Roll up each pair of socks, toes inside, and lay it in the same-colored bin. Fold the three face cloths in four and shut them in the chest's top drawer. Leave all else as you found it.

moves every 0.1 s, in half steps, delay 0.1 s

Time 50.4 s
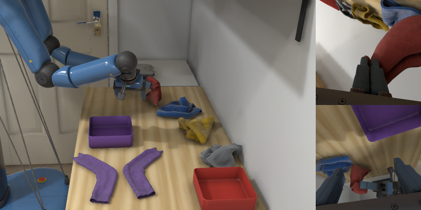C525 R483656609503582557400500506091e406630596 L503666661582512445553518583007e379637709

L500500502554504469500
L500500502554506469500
L500500502554506469500
L500500504554504469500
L500500504554506469500
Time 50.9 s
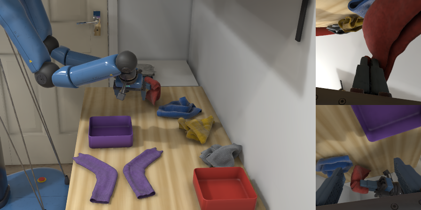C525 R483656609503582557400500506091e406630596 L503666661584515447554466577007e378638709

L500500502553506471500
L500500502555506472500
L500500502555506472500
L500500502553506471500
L500500502551508471500
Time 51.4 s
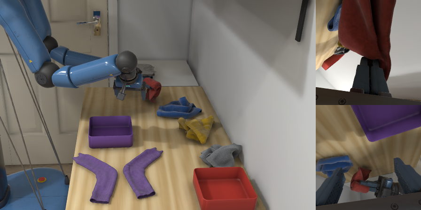C525 R483656609503582557400500506091e406630596 L503666662586518452539416538007e376638708

L500500502543506476500
L500500502532504485500
L500500500517502492500
hold
hold
